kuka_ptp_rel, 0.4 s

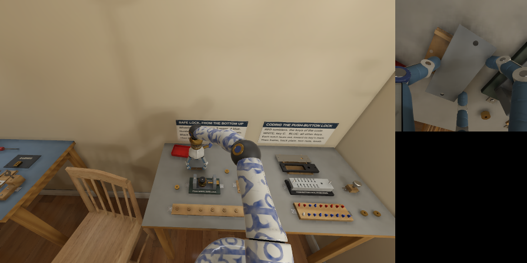R joints 3 72 46 60 -49 66 -140, 637 182 41, -1 -1 -100, -100 -1 1, 76, tips 0 -43 147, 41 26 147, -39 26 147. Torso joints 570. Base. Camera 26 154 804, 77 3 -64, 4 -100 0

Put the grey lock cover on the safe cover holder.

PTP_REL {A1 -0.61, A2 1.93, A3 -0.87, A4 -0.95, A5 -0.46, A6 -1.35, A7 -0.09}
GRIP(61.3)
